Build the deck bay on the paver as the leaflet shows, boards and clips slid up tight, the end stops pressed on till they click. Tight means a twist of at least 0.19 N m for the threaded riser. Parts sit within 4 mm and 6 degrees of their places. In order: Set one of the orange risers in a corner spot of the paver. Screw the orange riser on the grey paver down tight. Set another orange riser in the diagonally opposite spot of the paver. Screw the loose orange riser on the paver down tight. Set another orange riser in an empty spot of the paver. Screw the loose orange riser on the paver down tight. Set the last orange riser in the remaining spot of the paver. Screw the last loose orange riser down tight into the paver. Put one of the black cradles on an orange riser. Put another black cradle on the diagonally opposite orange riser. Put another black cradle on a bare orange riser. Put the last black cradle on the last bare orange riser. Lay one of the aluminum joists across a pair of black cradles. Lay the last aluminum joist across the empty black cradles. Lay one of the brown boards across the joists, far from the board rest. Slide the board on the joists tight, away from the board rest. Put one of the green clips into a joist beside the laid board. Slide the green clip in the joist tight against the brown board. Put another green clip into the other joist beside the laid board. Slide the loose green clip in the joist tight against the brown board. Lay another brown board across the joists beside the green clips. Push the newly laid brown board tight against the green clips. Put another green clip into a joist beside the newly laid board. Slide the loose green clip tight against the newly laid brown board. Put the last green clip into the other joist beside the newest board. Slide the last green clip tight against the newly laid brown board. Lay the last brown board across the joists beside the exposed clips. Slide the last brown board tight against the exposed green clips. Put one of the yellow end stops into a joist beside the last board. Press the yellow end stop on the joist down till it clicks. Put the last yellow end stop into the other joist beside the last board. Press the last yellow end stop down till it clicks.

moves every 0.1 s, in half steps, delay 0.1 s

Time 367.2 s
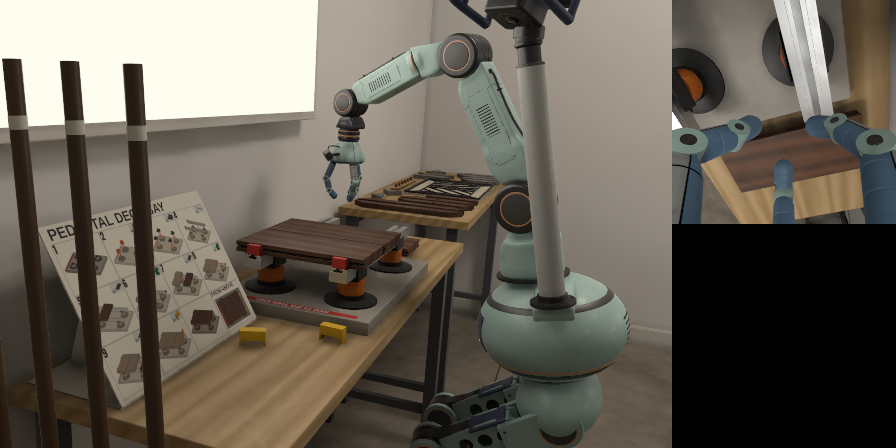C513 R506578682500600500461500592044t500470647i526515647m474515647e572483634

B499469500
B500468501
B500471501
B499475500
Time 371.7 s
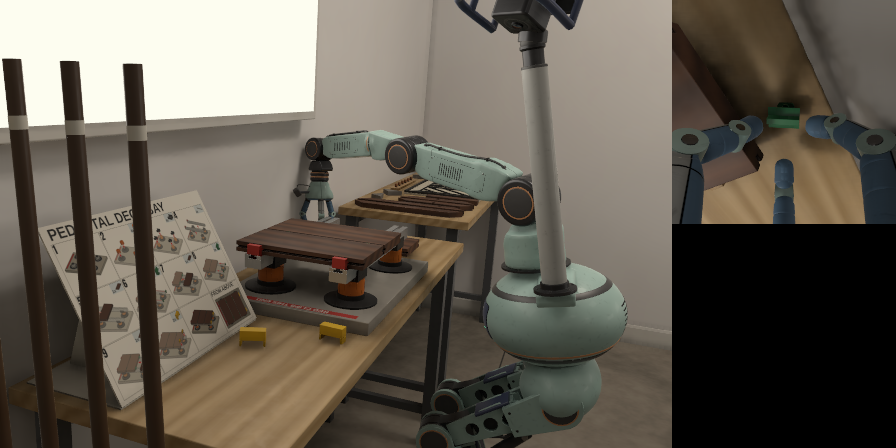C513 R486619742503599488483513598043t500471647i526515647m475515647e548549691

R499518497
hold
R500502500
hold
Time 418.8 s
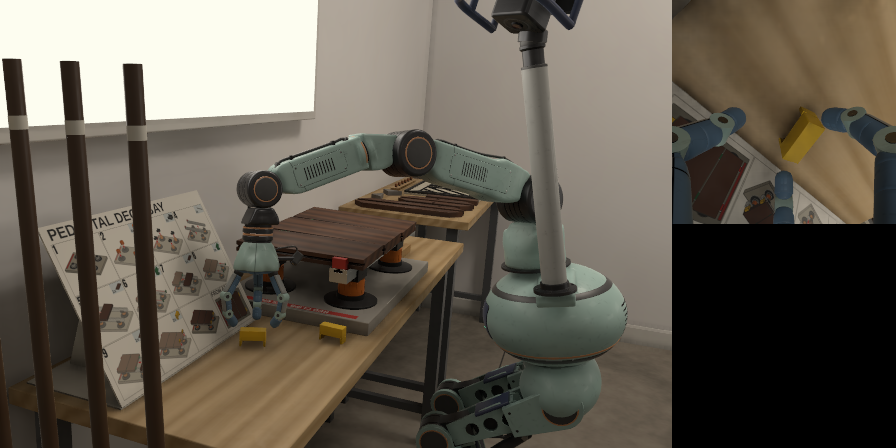C513 R462619539501598483505483402073t500455647i538522647m461522647e535539591

R499516497
hold
hold
Rt500506500i495497500m505497500
Rt500512500i490494500m511494500
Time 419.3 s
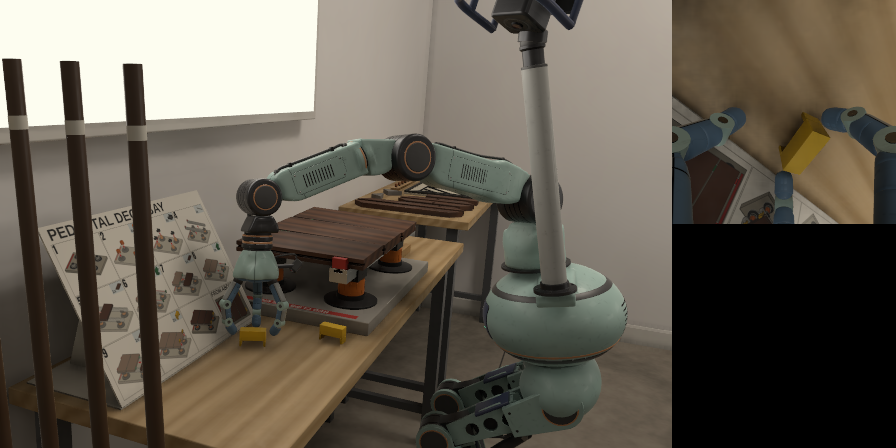C513 R461621539501598483505483402073t500455647i538522647m461522647e535540591

Rt500512500i490494500
Rt500504499i495497499m505497499
Rt500506498i490495497m509495497
Rt500509497i485492495m515492495
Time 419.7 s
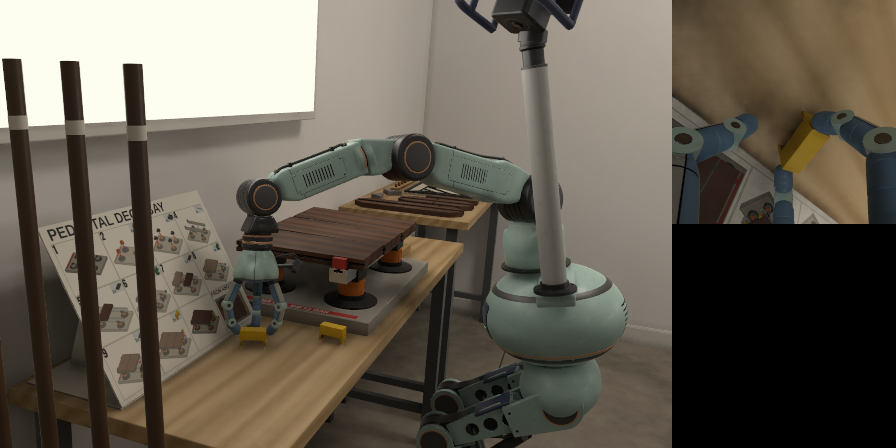C513 R461621539501598483505483402055t500466646i531517647m468517647e535540591

Ri485492495m515493495
hold
Rt500502499
Rt500493503i498503501m502503501
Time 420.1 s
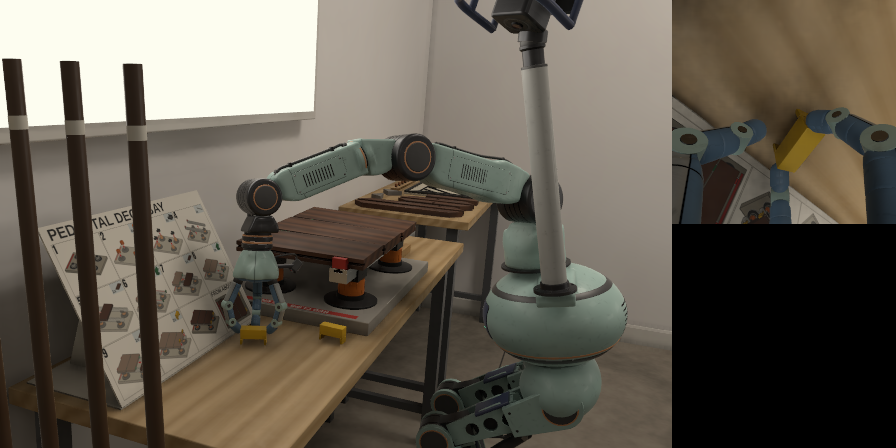C513 R461621539501598483505483402044t500475644i530512645m469512646e535540591

Rm503503501
Ri497504501m504504501
Ri495504501m505503501
Ri494504500m506502500
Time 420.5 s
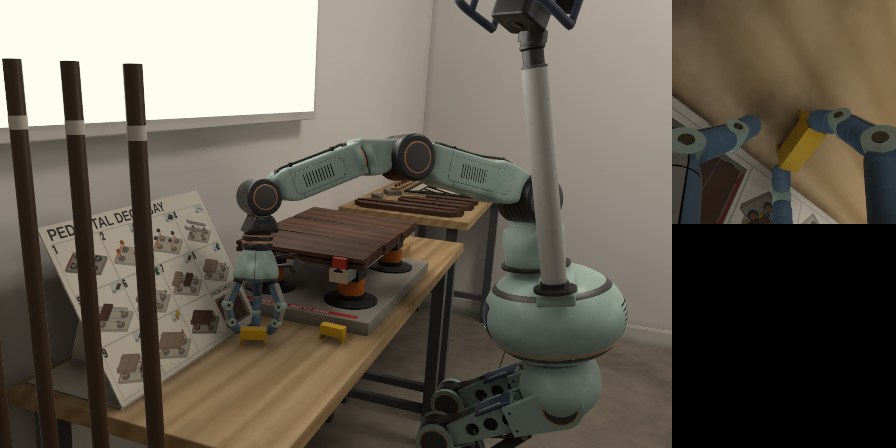C513 R461621539501598483505483402052t500468647i531515647m469516647e535540591

Rm507501499
Ri493501499
Ri493500499m508499498
Ri492499499m509499498
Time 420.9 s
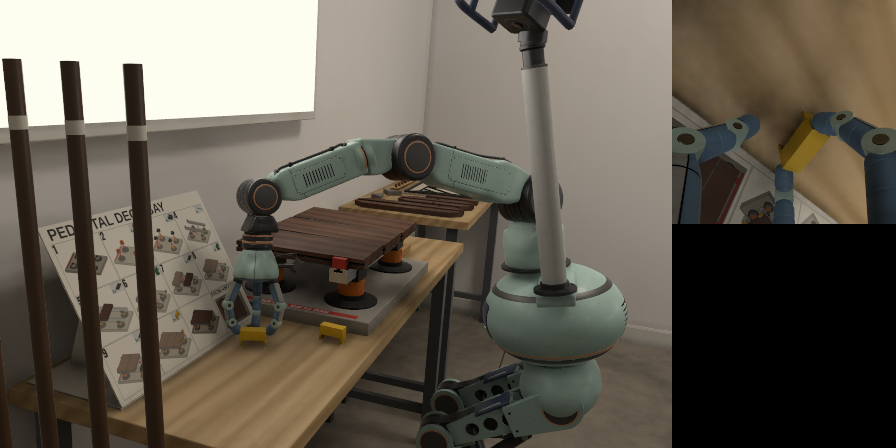C513 R461621539501598483505482402053t500468647i531518648m469518648e535540591

R501484503i491499498m509498498
R501458507m510498498
R501426516i490498498
R502400526i490498497m511497497
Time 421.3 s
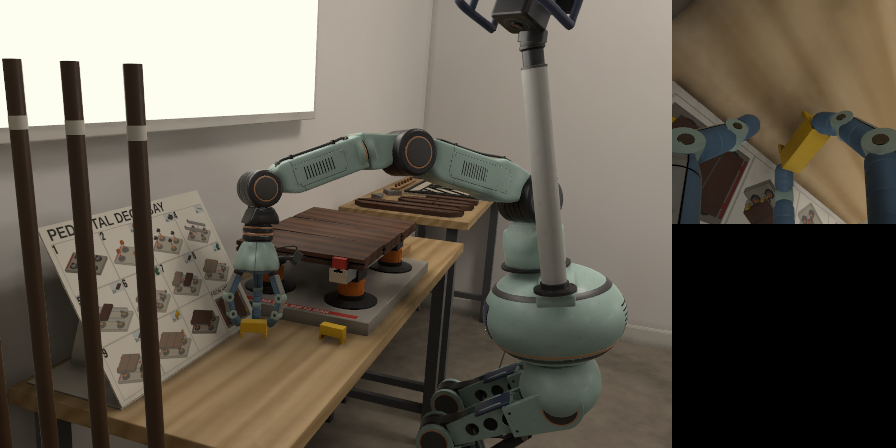C513 R462612540501598483505483402053t500468647i531518648m469518648e536535593

R503390538500502500500i489497497
R506392548500504500500i488497497m512497497
R510396562500504500500i488497497m512497497
R516406576501506498500
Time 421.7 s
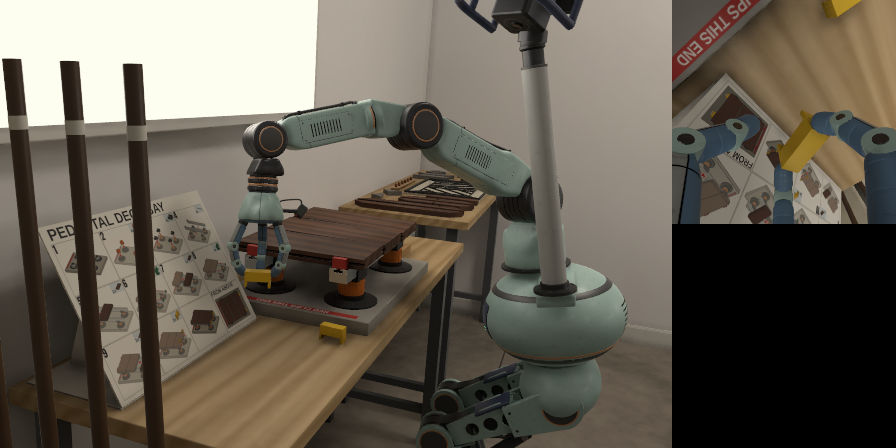C513 R463588551500598482503482402052t500468647i531517647m469517647e541519600

R520424590501508498500i487497496m513497496
R526442602502508501500i486497496
R530460611502510501500i486497496m514497496
R531476613501510498500
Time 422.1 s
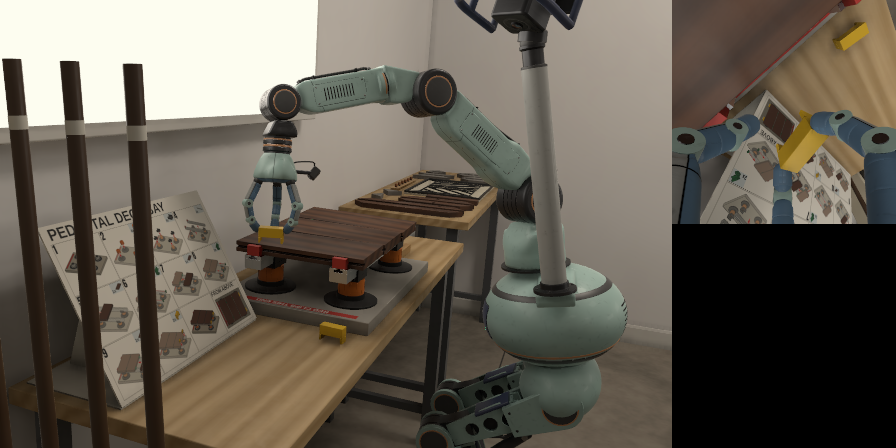C513 R468575573498598483496483402051t500468647i530516647m470516647e550502614

R528482614501510498500i485497496m515498496
R529484617502510501500
R530484615502510501500i484497496m516498496
R531482618502512501500m516498495
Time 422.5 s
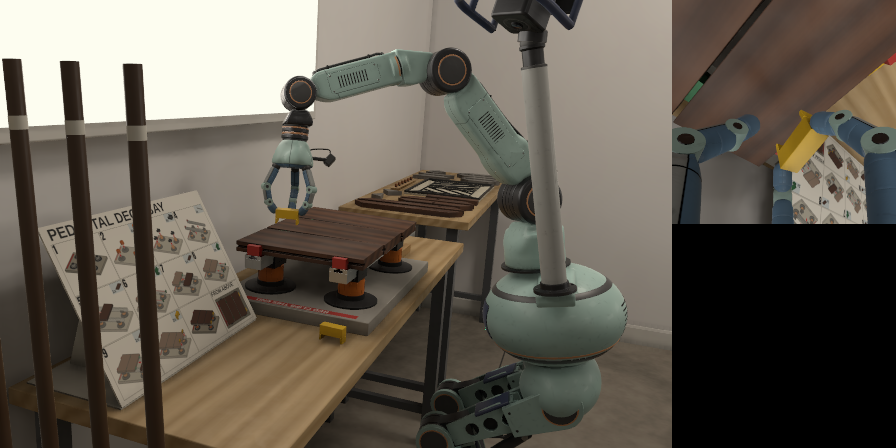C513 R474571598496598483489483402051t500468647i530516647m470516647e560491627

R531484618503512499500i483497495m517498495
R531484618503510499500
R529484617500510500500i482497495m517498495
R530482615500510500500m518498495
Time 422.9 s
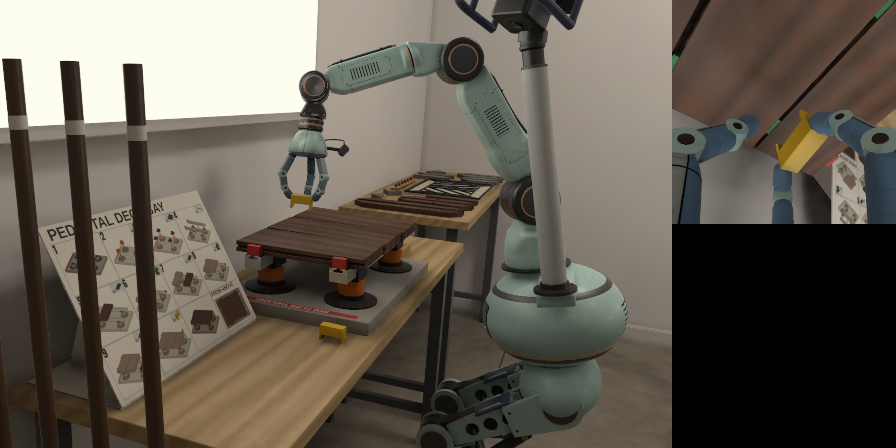C513 R481568624495598483480482404051t500468647i530516647m470516647e569485635

R531482618502512501500i481497495
R530484615502512501500m519498495
R531484618503510499500i480497494
R531484618503510499500m520498494
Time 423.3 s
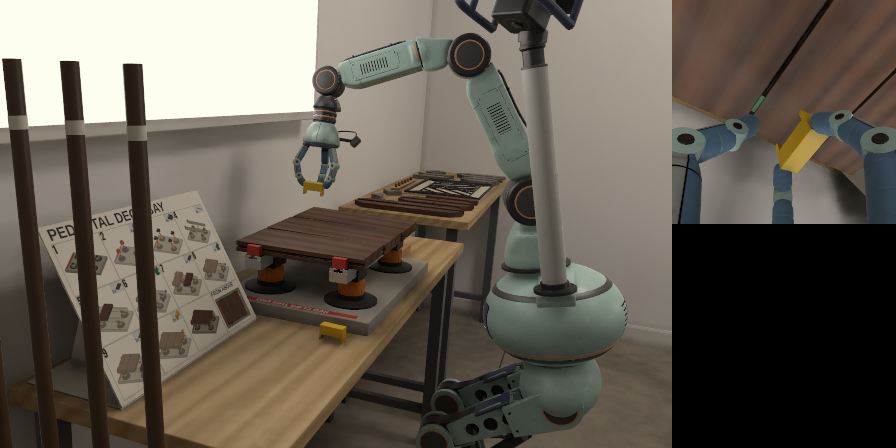C513 R488564651493598484472482405051t500468647i530516647m470516647e575483641

R529488617502512501500i479497494
R529492617500512500500
R529510612500510500500m521498494
R526536602502508501500i478497494
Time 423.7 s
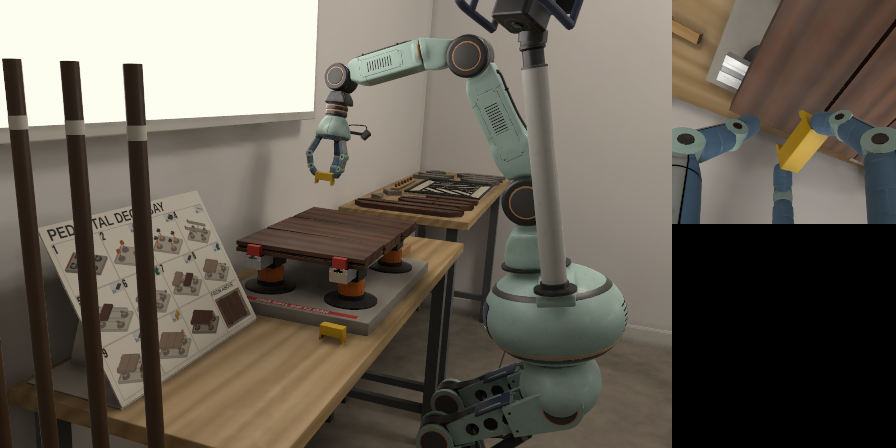C513 R494563676491598484465482408051t500468647i530516647m470516647e576483648

R519562580502508501500i478496493
R512584554i477496493m522498493
R506584528
R502566510503502499500m523498493
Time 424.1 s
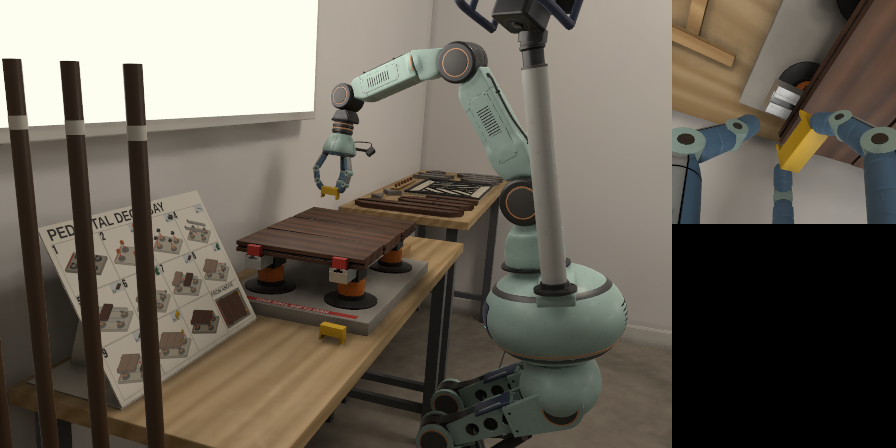C513 R497579689490598484462482409051t500468647i530516647m470516647e572487654

R502538501i476496492
R501514498
R500504500i475496492m524498493
hold
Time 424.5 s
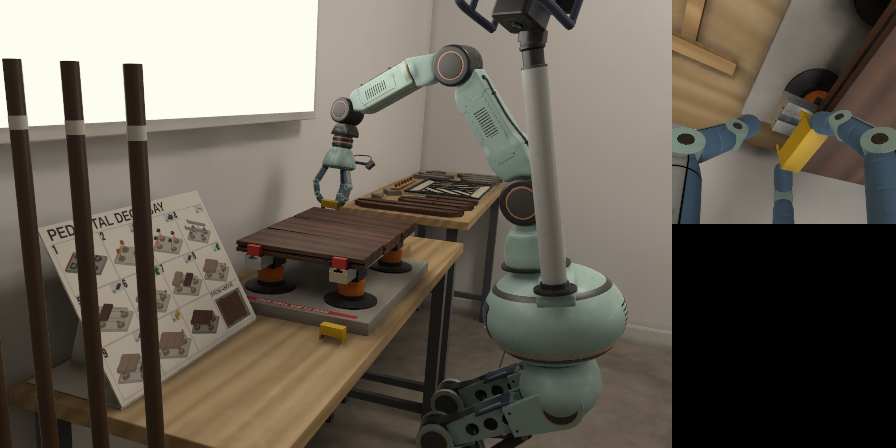C513 R497584689490598485461483410051t500468647i530516647m470516647e571488654

Rm525498492
Ri474496492m525497492
R499506497496496498500i474496491
R499516497494492494500m526496491
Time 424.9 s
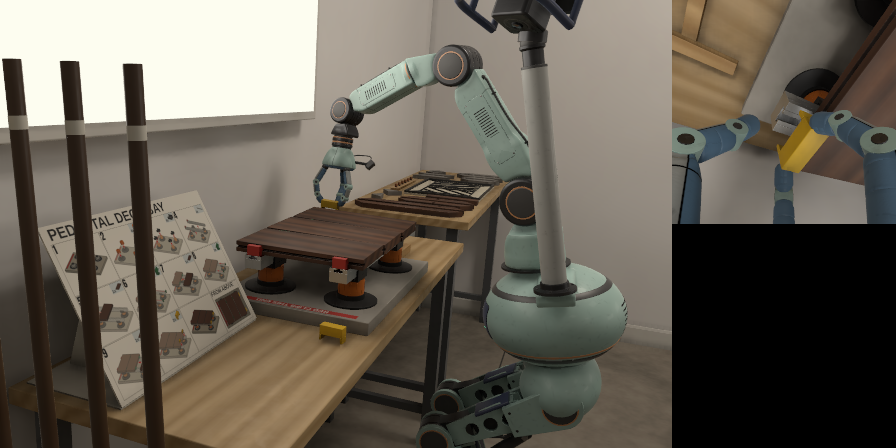C513 R497585689491598484462482409051t500468647i530516647m470517647e570489655

R498522499494492494500i473496491
R498520499
R500520500i472496490m527496491
R500518500
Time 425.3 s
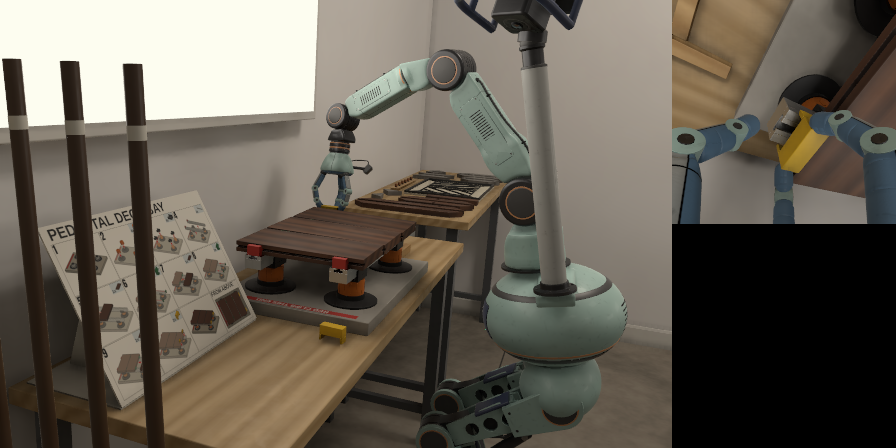C513 R497589689494598481465480408051t500468647i530516647m470517647e567491657

R500512500m527496490
R500506500m528495490
Ri471496490
hold
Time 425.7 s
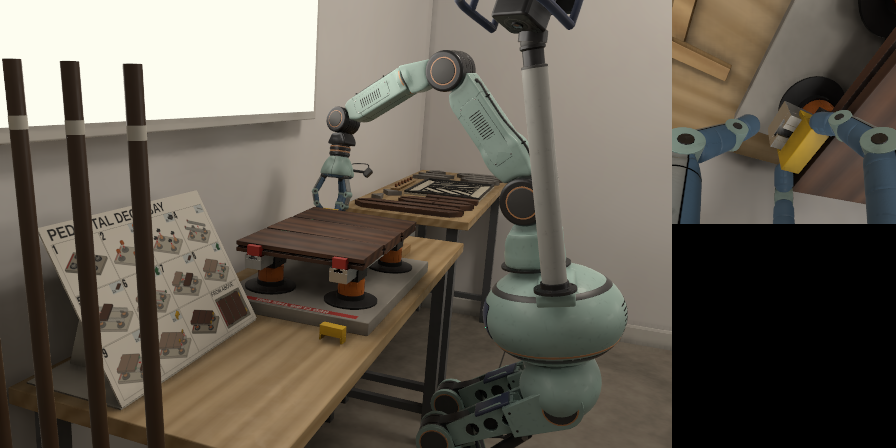C513 R497591689494598481465480409051t500468647i530516647m470517647e567492657

Rt500498500i472497490m527496490
Rt500489500i480502492m520501493
Rt500490500i481503493m518502493
Ri482504493m517502493
Ri483503494m516502494
Ri484503495m515502495
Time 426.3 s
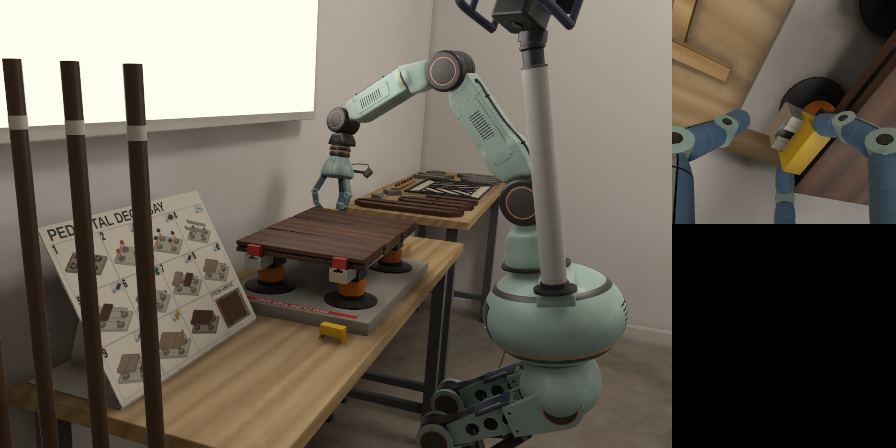C513 R497591689494598481465480409060t500458647i530519645m470519645e567492657

Ri485502496m513502496
R498500499i487502497m512502497
Ri488502497m511502498
Ri489502498m510503499
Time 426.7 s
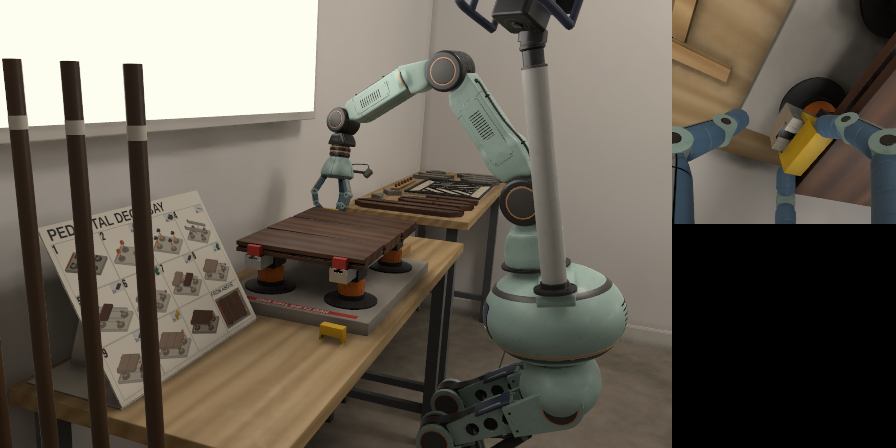C513 R497591689494598481465480408061t500458647i531521645m470520645e567492657

Ri490502498m509503499
Ri491502499m508503500
R498500499i492502500m507502500
R499500502i493502500m506502500
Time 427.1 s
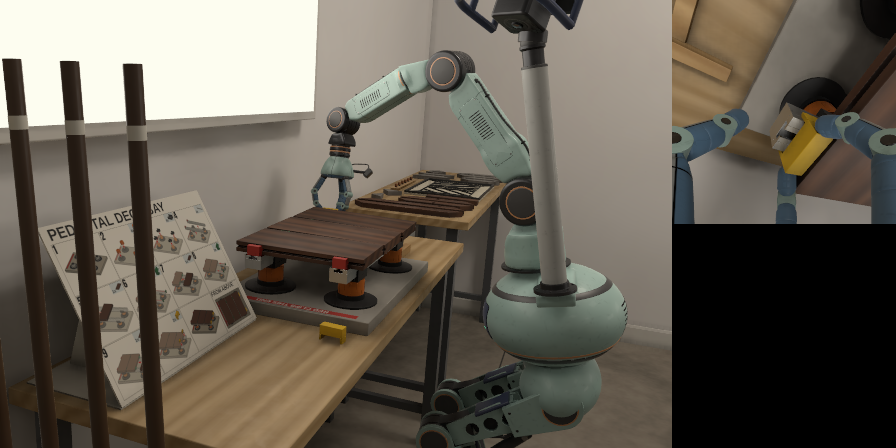C513 R497591689494598481465480408062t500458647i531521645m469521646e567492657

Ri494502500m504502500
R499502502i495501500m503502500
Ri496501500m502501500
R500496500i497501500m501501500
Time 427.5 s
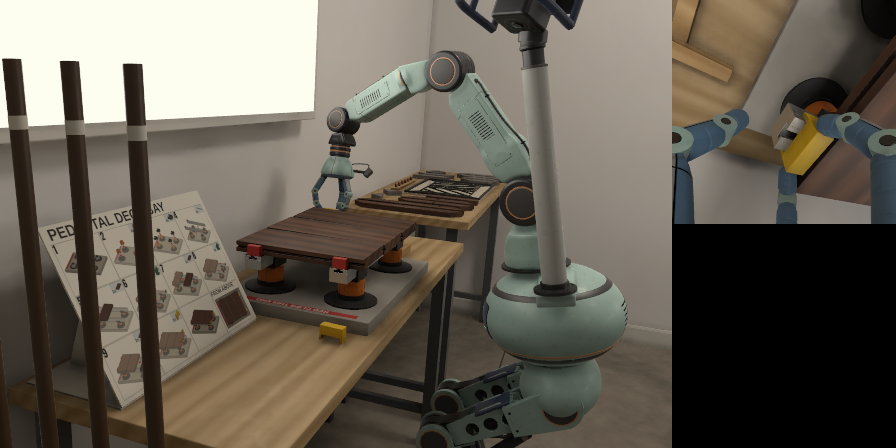C513 R498591690494598481465480408063t500458647i532522646m469522646e567492658

R500486500503500499500i498501500m500501500
R499478497508500497500m499501500
R498474495516500495500i499500500m499500500
R498480495514500494500i500500499m498500500
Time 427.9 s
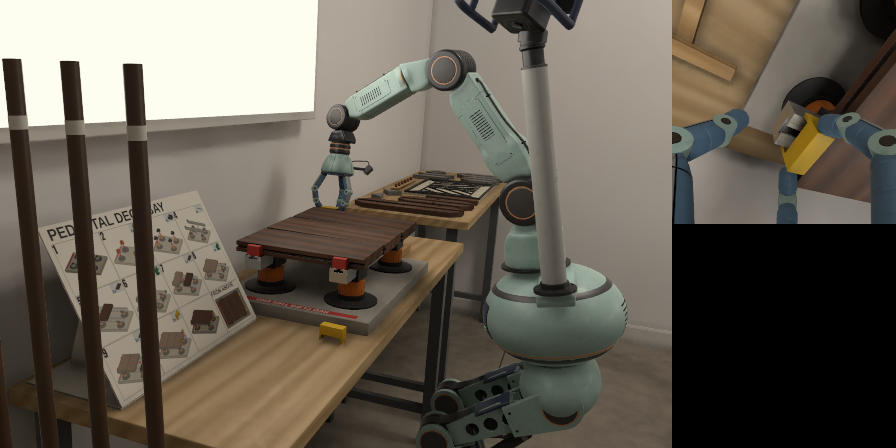C513 R497588690495599486465485408065t500458647i532523647m468523647e568490655

R499492497i501499500m498499500
Ri502499500m497499500
Ri504499500
R500500500i504499500m498499500
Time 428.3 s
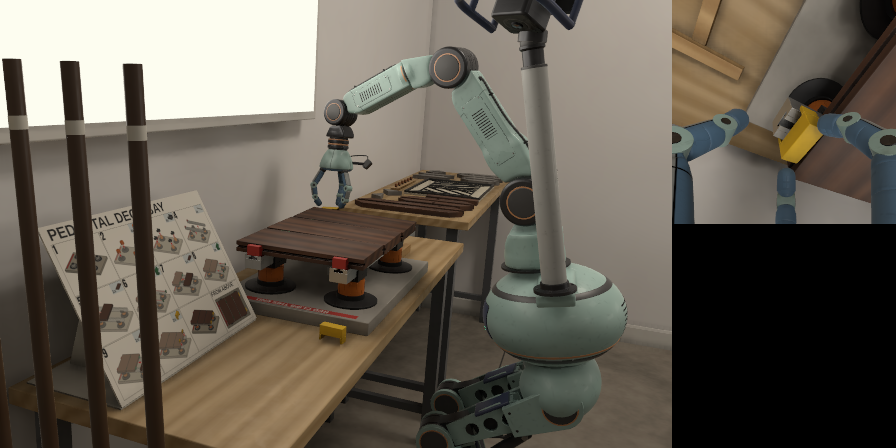C513 R497586689497600491464490407066t500458647i533522646m465522647e568490654

Rt500503500i499497500m502498500
R499500497502500501500t500512500i491493500m510493500
R500500496503500499500t500512500
R498500495504500497500t500513500i490494500m510494500
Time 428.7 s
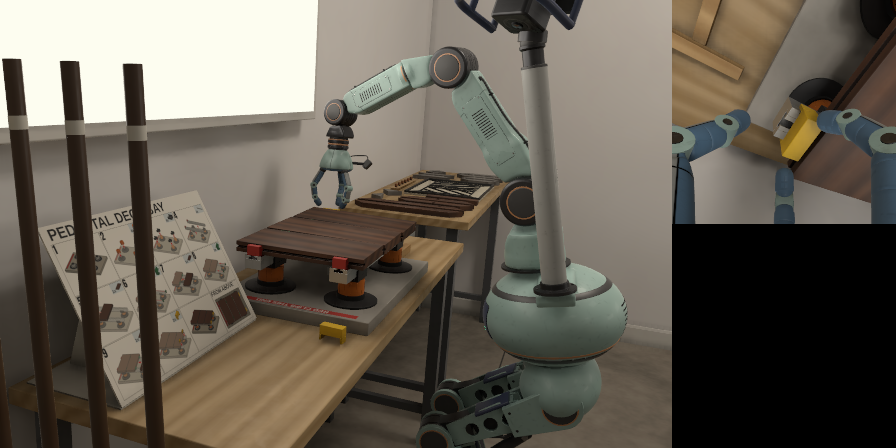C513 R497586689497600491464491407055t500465647i531518646m469518647e569489654

R497502496505500498500t500513500i490494500m511494500
R498502495t500504499i497498499m503498499
R498500495503500499500t500515494i482490492m519489492
R497500496505500498500t500503500i496498500m504497500
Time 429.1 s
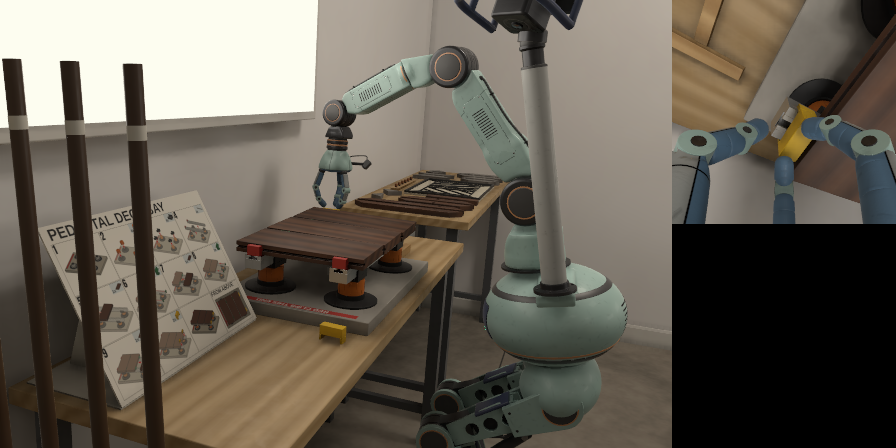C513 R497586688498600494464494407033t500477646i521512646m479512646e568489653

R498502495m501499501
R498502495503500499500t500501500i498499500m502499500
R498500495504500497500t500519490i477487486m523487485
R498500495505500498500t500499500i501501501m499501501
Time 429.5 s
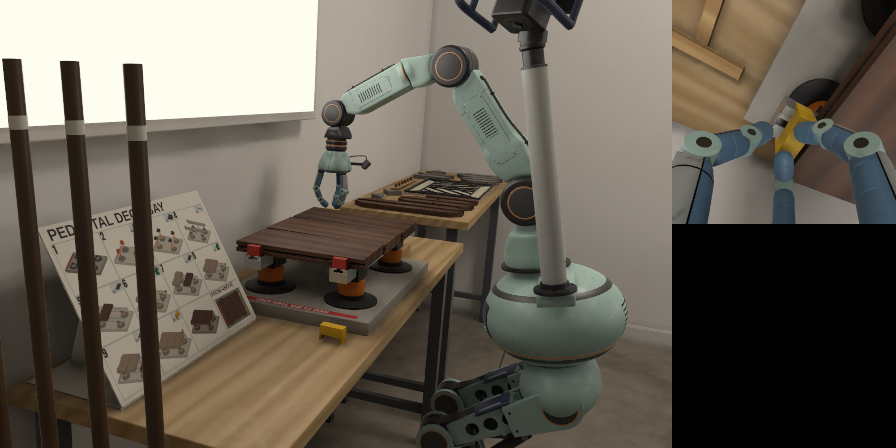C513 R496586687499600497464497407018t500483645i514508644m486508645e568489652

R498502495t500494503
R499506497503500499500
R498510499
R500512500
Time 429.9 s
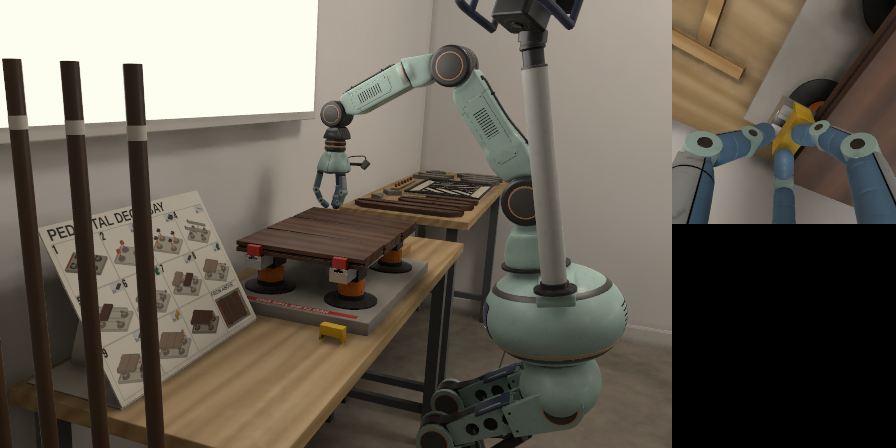C513 R496587686500600500464500407019t500481646i515509645m485509645e568489651

R500518500i503502502m497502502
R500522500m496502502
R500526500i504503503m496503503
R500532500i505503503m495503503
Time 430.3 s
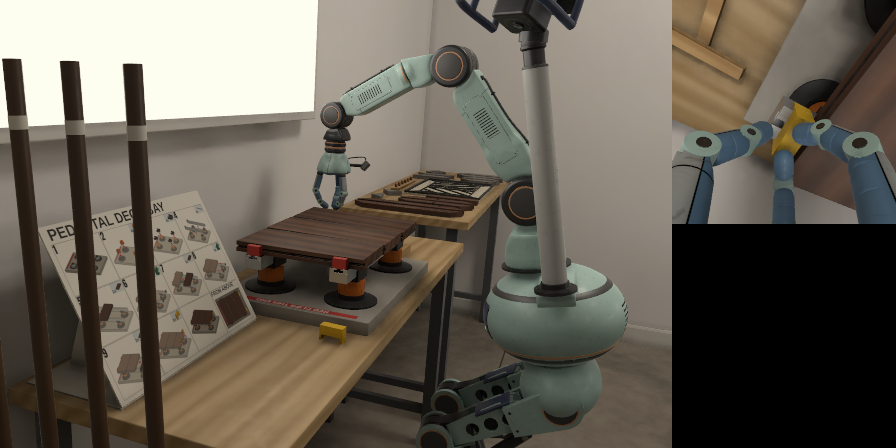C513 R496587686499600500464500407020t500480646i515508644m485508645e568489651

R500536500i505504504m495504504
R499538502m494505504
Ri506506505m494506505
Ri506506506m493507505
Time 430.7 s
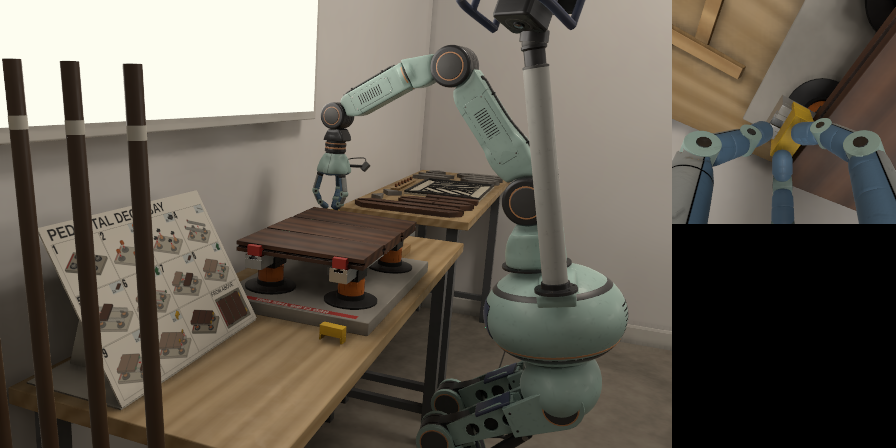C513 R496587686499600500464499407019t500480646i515507643m485507644e568489651

Ri507507507m492508506
Ri507508507
R500530500i508508507m491509506
R500518500i509509508m491509507
R500508500m490510506
R498498499i511509507m490509506
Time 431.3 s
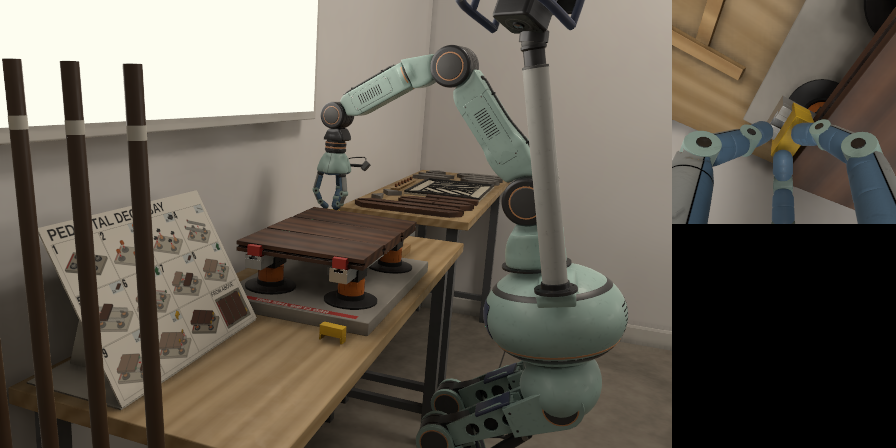C513 R496587686500600500464500407020t500480646i514508646m485509646e568489651

R498490499i512509505m490508504
R499484497
R501486498i503501499m500500499
Ri495495496m505496497
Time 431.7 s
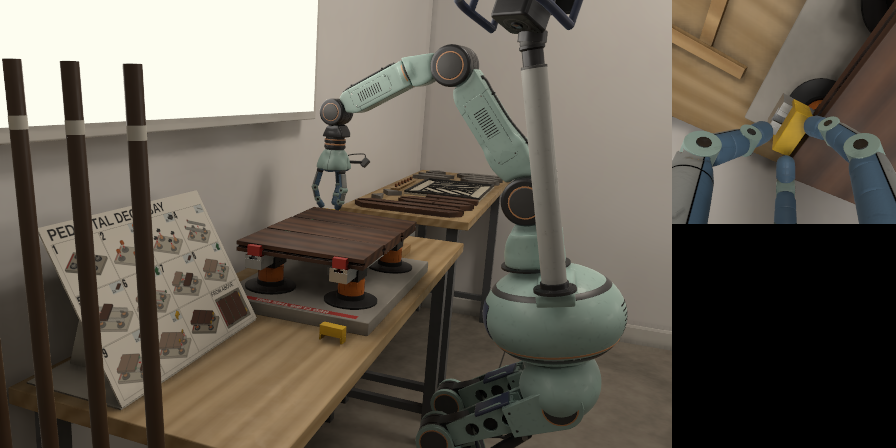C513 R496584686500600500464500407037t500480646i525517652m475517651e569488651

Ri493494495m507494496
Rm506495497
Rt500497500i499499498m501498498
R499500502497500501500t500485500i511506499m489505499
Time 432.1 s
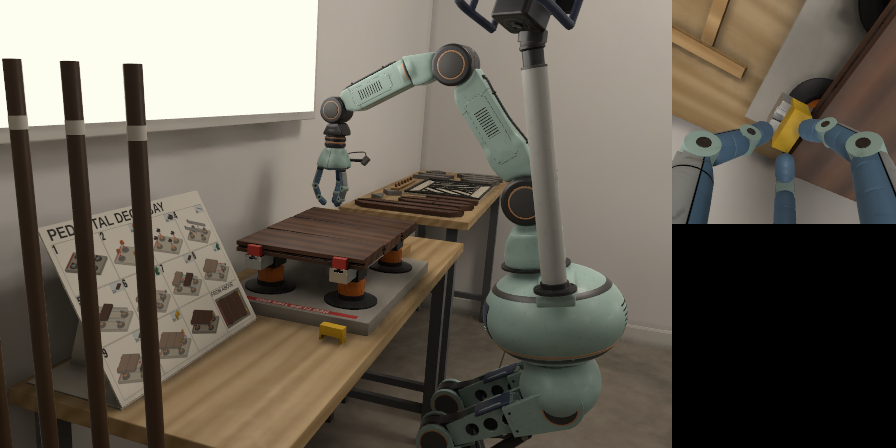C513 R496584686500600500464500407026t500480646i518511647m482511647e569488651

R500502504495500502500t500480500i517509500m483509500
R502504505494500503500t500483500
R502504505494500503500
R502504505494500503500
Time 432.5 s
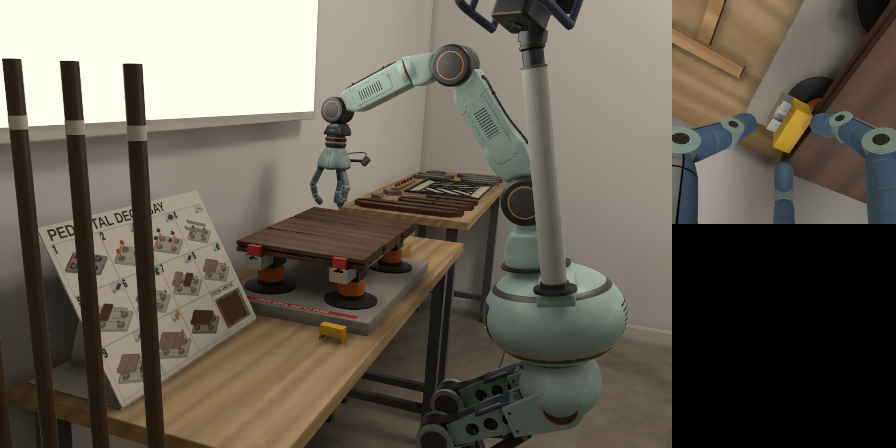C513 R496584687498600496464496407061t500461646i533519647m467519647e569489652

R502504505492500503500
R502504505493500501500
R500504504494500503500
R500504504494500503500
